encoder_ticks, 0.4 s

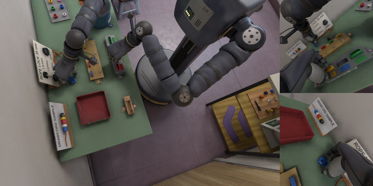R joints 75 21 -75 62 -121 57 -156, 721 -91 15, 0 0 -100, 94 33 0, 16, tips 15 26 124, 15 70 125, 6 43 74, -10 41 66, -21 39 59. L joints 66 10 -75 108 31 -95 69, 487 -77 45, 4 0 -100, -97 25 -3, 8, tips 15 -30 124, 16 -62 125, 7 -45 63, -10 -42 56, -22 -41 51. Torso joints 636. Base. Camera 708 272 812, -28 -16 -95, -82 55 15
2898,2282,1193,2755,668,2693,275,16,15,26,124,15,70,125,6,43,74,-10,41,66,-21,39,59,2794,2162,1197,3273,2405,965,2836,8,15,-30,124,16,-62,125,7,-45,63,-10,-42,56,-22,-41,51,636,0,0,2048

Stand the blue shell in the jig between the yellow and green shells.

2897,2281,1192,2752,669,2694,273,8,15,31,124,15,63,126,6,43,75,-10,41,66,-21,39,60,2794,2162,1197,3271,2406,966,2835,15,15,-25,124,15,-67,125,7,-44,71,-10,-40,62,-21,-39,57,636,0,0,2048
